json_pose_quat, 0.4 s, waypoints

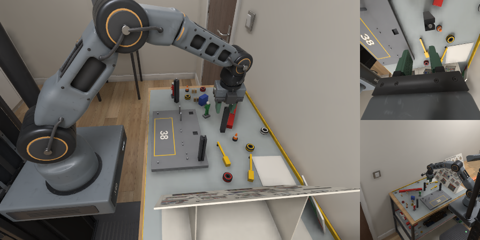R 562 178 183, 0 6 -100, 100 -7 -1, 40. Base. Camera 347 -345 609, 7 74 -67, 100 -9 1
{"arm": {"position": [0.562, 0.178, 0.183], "rotation": [0.024, -0.731, -0.681, -0.022], "gripper": 0.040}, "base": [0.000, 0.000, 0.000]}

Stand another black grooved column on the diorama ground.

{"arm": {"position": [0.593, 0.224, 0.177], "rotation": [-0.003, -0.738, -0.675, -0.001]}}
